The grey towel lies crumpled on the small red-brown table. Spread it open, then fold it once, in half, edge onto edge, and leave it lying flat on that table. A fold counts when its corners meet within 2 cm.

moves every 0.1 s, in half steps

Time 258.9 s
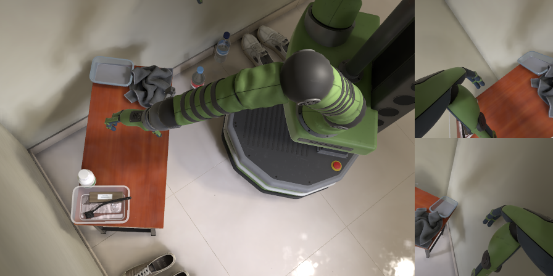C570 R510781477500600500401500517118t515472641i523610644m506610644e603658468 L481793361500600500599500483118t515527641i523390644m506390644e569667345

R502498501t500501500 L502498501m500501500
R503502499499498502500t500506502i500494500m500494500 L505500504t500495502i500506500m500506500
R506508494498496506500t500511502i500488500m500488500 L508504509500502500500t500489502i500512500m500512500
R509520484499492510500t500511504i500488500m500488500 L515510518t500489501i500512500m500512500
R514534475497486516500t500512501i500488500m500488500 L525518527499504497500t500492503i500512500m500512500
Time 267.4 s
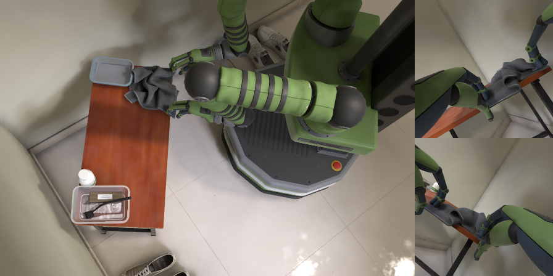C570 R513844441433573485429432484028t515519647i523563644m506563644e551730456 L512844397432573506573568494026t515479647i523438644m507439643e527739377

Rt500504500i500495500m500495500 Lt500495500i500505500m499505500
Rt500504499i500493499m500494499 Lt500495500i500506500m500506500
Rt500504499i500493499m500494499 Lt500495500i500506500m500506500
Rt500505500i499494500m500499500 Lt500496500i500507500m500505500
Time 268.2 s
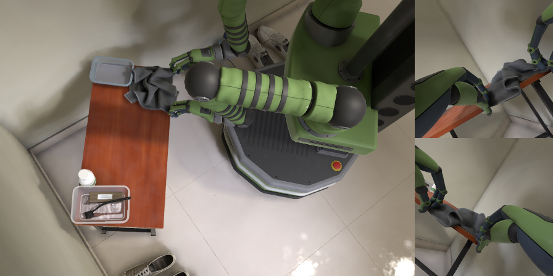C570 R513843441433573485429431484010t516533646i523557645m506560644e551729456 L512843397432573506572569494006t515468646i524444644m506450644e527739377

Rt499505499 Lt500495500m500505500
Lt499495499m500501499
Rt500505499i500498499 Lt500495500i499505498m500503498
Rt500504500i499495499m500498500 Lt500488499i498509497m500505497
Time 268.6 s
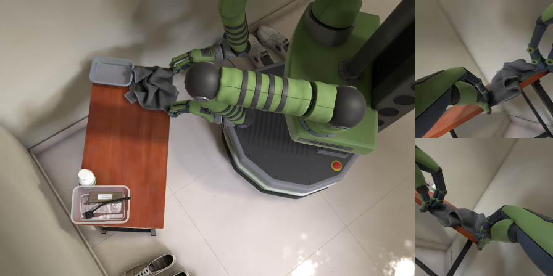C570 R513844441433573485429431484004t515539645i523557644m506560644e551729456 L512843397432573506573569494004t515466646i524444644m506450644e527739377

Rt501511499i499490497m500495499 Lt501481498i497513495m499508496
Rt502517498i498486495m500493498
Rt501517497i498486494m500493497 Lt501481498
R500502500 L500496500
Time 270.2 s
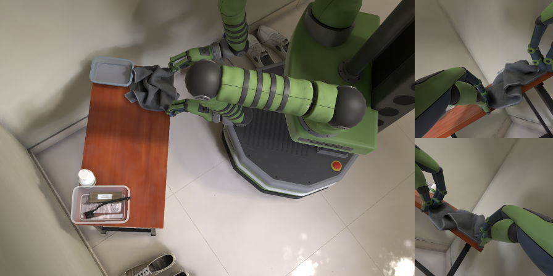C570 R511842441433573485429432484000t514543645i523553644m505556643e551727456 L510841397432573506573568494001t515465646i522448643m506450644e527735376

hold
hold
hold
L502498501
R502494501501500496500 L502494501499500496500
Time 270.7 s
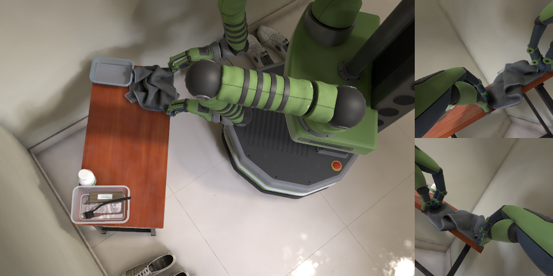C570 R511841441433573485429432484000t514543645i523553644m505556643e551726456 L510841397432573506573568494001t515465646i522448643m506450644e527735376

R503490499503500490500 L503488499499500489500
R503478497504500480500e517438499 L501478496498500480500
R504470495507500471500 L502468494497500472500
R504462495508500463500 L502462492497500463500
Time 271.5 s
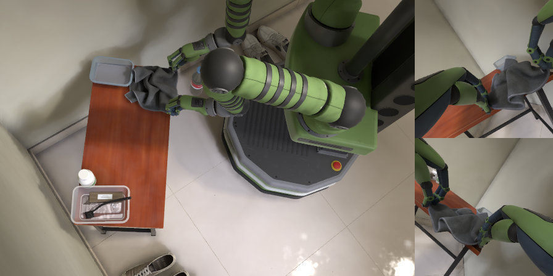C570 R513833440460591491411459480000t513545645i523552644m505553642e559701459 L512833395460591503591540493001t515465646i522448643m506451644e534707368

R504460493509500459500m500497499 L502460492497500459500
R504466495507500466500t503516497 L504466495498500466500
R503474497506500475500m500496499 L503474497498500474500
R503484499503500484500 L503484499499500483500
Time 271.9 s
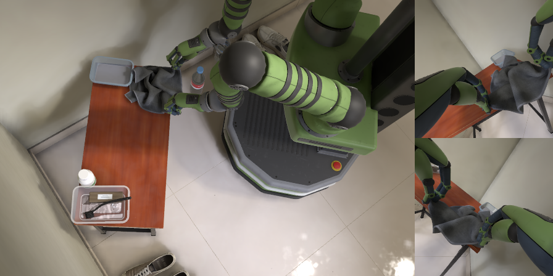C570 R514829439477597495405477479000t513545645i524552643m505553643e566689462 L513829394477597502597523492001t515465646i522448643m506451644e543691363

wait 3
L502498501
hold
hold
R504504501499500504500
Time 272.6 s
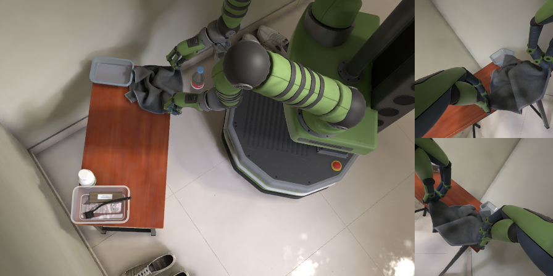C570 R514828439480598495405479479000t513545645i524551643m505553643e568688462 L513828394479598502598521492001t515465646i522448643m506451644e544689363

R510510501499500510500
R518522504496500520500
R523530506495500530500
R525538506492500537500
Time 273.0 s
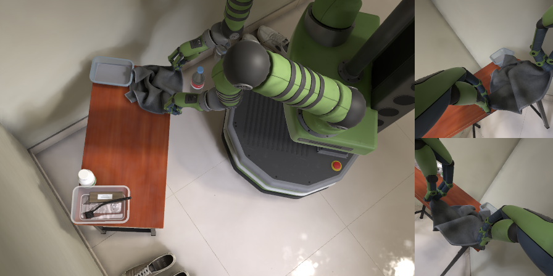C570 R516831439472596494406471479000t513545645i524551643m505553643e565692461 L513828394479598502598521492001t515465646i522448643m506451644e544689363

R527542507491500541500
R522544505490500545500
R517546506490500545500t503517497
R513544504490500545500
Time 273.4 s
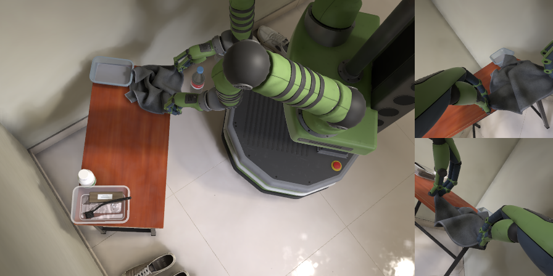C570 R518836440454588490414453481000t513545645i523551643m505553643e557708457 L513828394479598502598521492001t515465646i522448643m506451644e544689363

R509542505491500541500
R507534504491500533500
R503526503494500525500
hold
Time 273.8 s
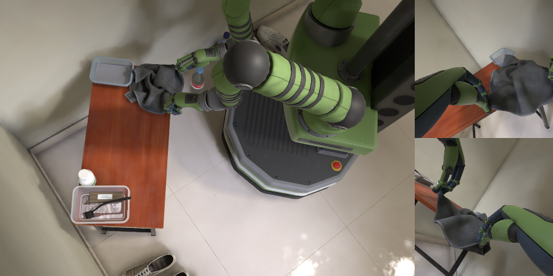C570 R518842440437577486425436484000t513545645i524551643m505553643e552726454 L513828394479598502597521492001t515465646i522448643m506451644e544689363

R502506501497500510500
R502500501
R502500501499500502500
hold
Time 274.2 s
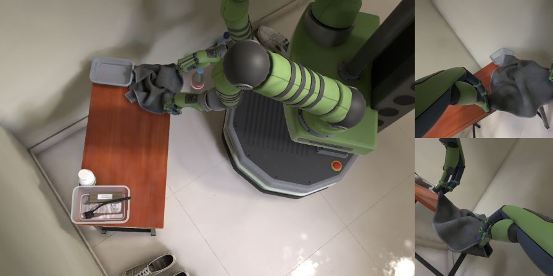C570 R518843440433573485429432485000t513546645i524551643m505553643e551730453 L513828394479598502598521492001t515465646i522448643m506451644e544689363

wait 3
Rt503512497i498491496m500497498
R502496501t502497501i499499499m501502500
Rt502480502i499508500m501507501
Rt502475502i500511501m501509501
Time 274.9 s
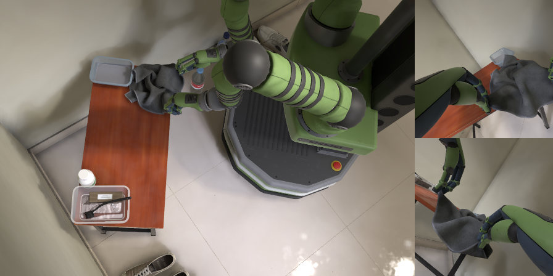C570 R518843440433573485429432485000t513539646i523553643m506556643e551730453 L513828393479598502598521492001t515465646i522448643m506451644e544689363

Rt502476501i500511501
Rt500490500i500505500m500503500
Ri500501500
Rt500501500
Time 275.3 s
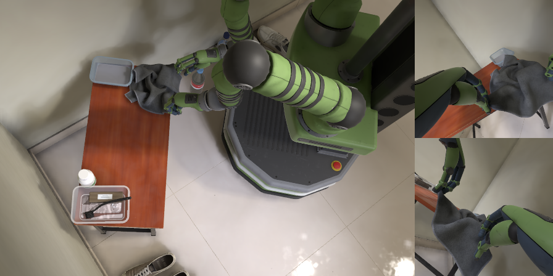C570 R518843440433573485429432485029t515519647i523563644m506563644e551730453 L513828394479598502598521492001t515465646i522448643m506451644e544689363

hold
R502496501
hold
R500494500
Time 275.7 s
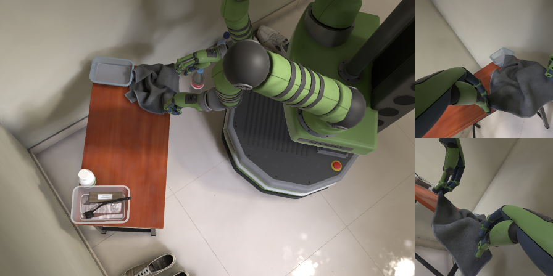C570 R518843440433573485429432485028t515519647i523563644m506563644e551729453 L513828394479598502598521492001t515465646i522448643m506451644e544689363

R500494500
R500492500
hold
R502494501
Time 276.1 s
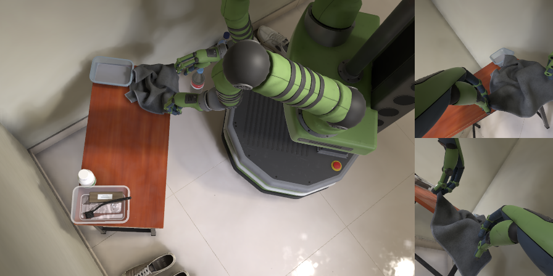C570 R518842440433573485429432485028t515519647i523563644m506563644e552729454 L513828394479598502598521492001t515465646i522448643m506451644e544689363

hold
hold
hold
hold
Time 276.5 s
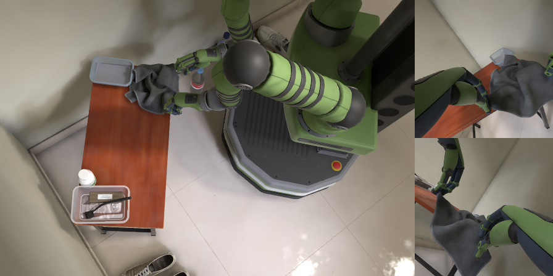C570 R518842440433573485429432485028t515519647i523563644m506563644e552728454 L513828393479598502598521492001t515465646i522448643m506451644e544689363

hold
hold
hold
R498484499501494496500
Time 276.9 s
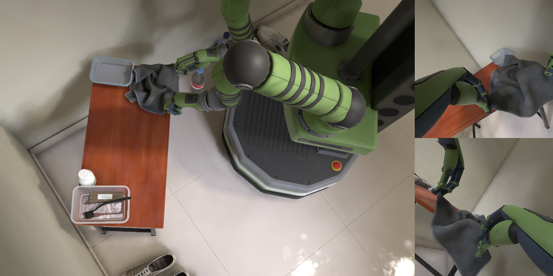C570 R518842440433573485429432485028t515519647i523563644m506563644e552728454 L513828393479598502598521492001t515465646i522448643m506451644e544689363

R494468500502488492500
R484448499504480489500
R472436497504476487500
R454440493504480489500e527406513
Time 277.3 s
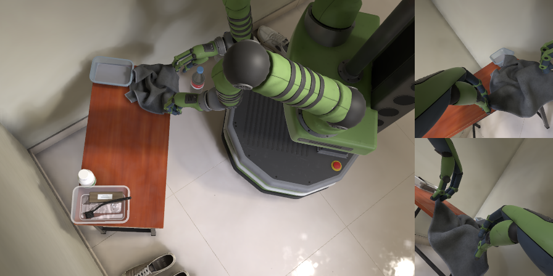C570 R515835440439577480427436476028t515519647i523563644m506563644e554719455 L513828394479598502598521492001t515465646i522448643m506451644e544689363

R440452489502486492500e522430509
R433478485
R437500486
R454518487
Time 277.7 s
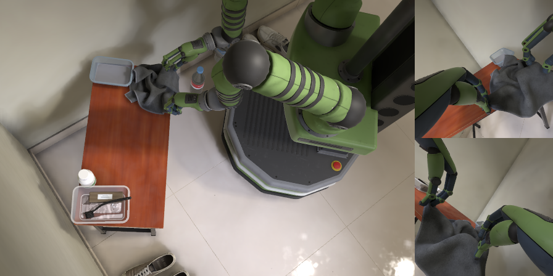C570 R507831438442579478426438473028t515519647i523563644m506563644e556710456 L513828394479598502598521492001t515465646i522448643m506451644e544689363

R473528493
R489528496
R496522499
R500514500
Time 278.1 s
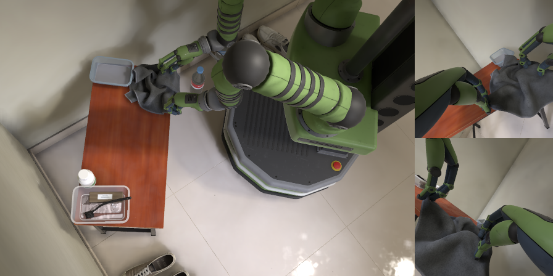C570 R503836437442579478426438473028t515519647i523563644m506563644e555714456 L513828394479598502598521492001t515465646i522448643m506451644e544689363

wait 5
Rt499499500
hold
hold
hold
R496500494t500498500 L499498496
R491500489 L495498488
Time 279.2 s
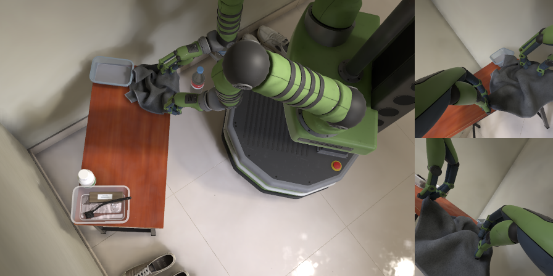C570 R503836436442579478426438473028t515520647i523563644m506563644e554715456 L513828393479598502597521492001t515465646i522448643m506451644e544689363

R483502475 L491500476
R477502467 L485502468
R471502459 L481504460
R468502456 L478506457
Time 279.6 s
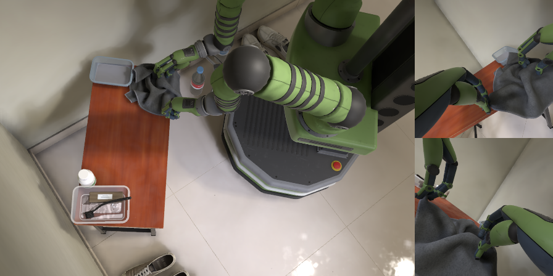C570 R499836432442579478426438472028t514520647i523563644m506563644e555715454 L511829389479598502598521492001t515465646i522448643m506451644e544689359

R467502453 L478506457
R467502453t501498500 L479506455
R467502452e506508475 L478506457
R467502453 L479504455
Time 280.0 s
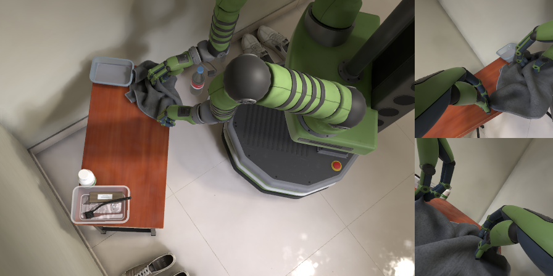C570 R495836426442579478426438473028t514520647i523563644m506563644e556715452 L508830383479598502597521492001t515465646i522448643m506451644e545689354

R467502453 L479506455
R467502453 L479504455
R467502453t502498500 L479506455
R469502454 L478504457
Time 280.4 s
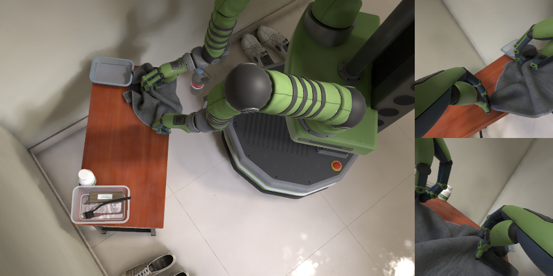C570 R489836418442579479426438472028t515520647i523563644m506563644e557716448 L504831375479598502598521492001t515465646i522448643m506451644e545690349

R471502459 L483504463
R479502468 L487502470
R485502480 L492502480
hold
